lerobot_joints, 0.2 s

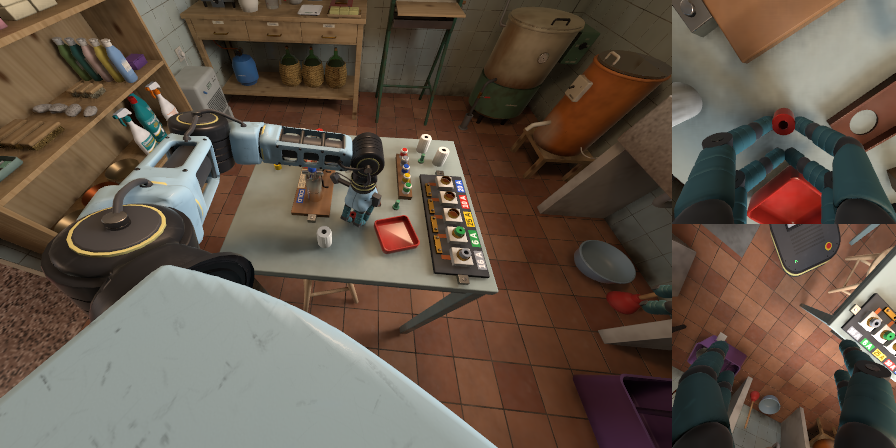R joints 112 77 -90 117 104 -107 -25, 388 -321 254, 0 0 -100, 38 93 0, 112, tips 19 -66 131, 19 66 131, -19 66 131, -19 -66 131. L joints 71 51 -86 107 -105 83 57, 444 196 21, 0 0 -100, 100 0 0, 17, tips 19 16 131, 19 -17 131, -19 -6 127, -19 8 127. Torso joints 711. Base. Head 35 57. Camera 111 40 548, 44 31 -84, 57 -82 0
{"right_j1.pos": 111.7, "right_j2.pos": 76.8, "right_j3.pos": -89.7, "right_j4.pos": 117.4, "right_j5.pos": 104.5, "right_j6.pos": -106.5, "right_j7.pos": -25.3, "right_grip.pos": 100, "right_thumb_x.pos": 18.6, "right_thumb_y.pos": -65.9, "right_thumb_z.pos": 131.2, "right_index_x.pos": 18.6, "right_index_y.pos": 65.7, "right_index_z.pos": 131.2, "right_middle_x.pos": -18.6, "right_middle_y.pos": 65.7, "right_middle_z.pos": 131.2, "right_ring_x.pos": -18.6, "right_ring_y.pos": -65.7, "right_ring_z.pos": 131.2, "left_j1.pos": 70.5, "left_j2.pos": 51.4, "left_j3.pos": -85.9, "left_j4.pos": 107.5, "left_j5.pos": -105.0, "left_j6.pos": 82.8, "left_j7.pos": 56.6, "left_grip.pos": 16, "left_thumb_x.pos": 18.6, "left_thumb_y.pos": 16.3, "left_thumb_z.pos": 130.6, "left_index_x.pos": 18.6, "left_index_y.pos": -17.2, "left_index_z.pos": 130.9, "left_middle_x.pos": -18.6, "left_middle_y.pos": -5.9, "left_middle_z.pos": 126.8, "left_ring_x.pos": -18.6, "left_ring_y.pos": 7.8, "left_ring_z.pos": 127.1, "t1.pos": 710.9, "forward.pos": 0.0, "left.pos": 0.0, "turn_left.pos": 0.0, "pan.pos": 35.0, "tilt.pos": 57.0}

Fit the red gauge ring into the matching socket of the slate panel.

{"right_j1.pos": 111.7, "right_j2.pos": 76.9, "right_j3.pos": -89.7, "right_j4.pos": 117.4, "right_j5.pos": 104.5, "right_j6.pos": -106.5, "right_j7.pos": -25.3, "right_grip.pos": 100, "right_thumb_x.pos": 18.6, "right_thumb_y.pos": -65.8, "right_thumb_z.pos": 131.2, "right_index_x.pos": 18.6, "right_index_y.pos": 65.7, "right_index_z.pos": 131.2, "right_middle_x.pos": -18.6, "right_middle_y.pos": 65.7, "right_middle_z.pos": 131.2, "right_ring_x.pos": -18.6, "right_ring_y.pos": -65.7, "right_ring_z.pos": 131.2, "left_j1.pos": 70.8, "left_j2.pos": 51.5, "left_j3.pos": -85.7, "left_j4.pos": 107.7, "left_j5.pos": -104.7, "left_j6.pos": 83.2, "left_j7.pos": 56.7, "left_grip.pos": 3, "left_thumb_x.pos": 18.6, "left_thumb_y.pos": 9.8, "left_thumb_z.pos": 128.6, "left_index_x.pos": 18.6, "left_index_y.pos": -6.2, "left_index_z.pos": 127.5, "left_middle_x.pos": -18.6, "left_middle_y.pos": -6.5, "left_middle_z.pos": 127.8, "left_ring_x.pos": -18.6, "left_ring_y.pos": 8.3, "left_ring_z.pos": 128.2, "t1.pos": 710.9, "forward.pos": -0.1, "left.pos": -0.1, "turn_left.pos": 0.0, "pan.pos": 35.0, "tilt.pos": 57.0}
